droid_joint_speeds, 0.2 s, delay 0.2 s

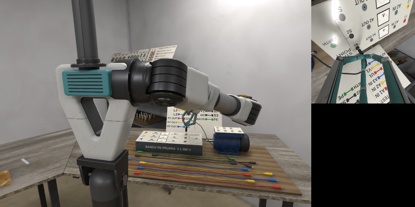R joints 60 44 -63 92 66 -64 3, 737 -193 1053, 42 32 -85, 65 54 53, 0, tips 0 -2 200, 3 4 201, -4 4 201. Torso joints 524. Base. Camera -462 -307 1461, 94 26 -21, 26 -97 -3

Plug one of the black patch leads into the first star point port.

[-0.03, -0.02, -0.02, -0.02, -0.03, 0.04, 0.01, 0.65, 0.000, 0.000, 0.000, 0.000, 0.000, 0.000, 0.000, 0.000, 0.000, 0.000, 0.000, 0.000, 0.00]
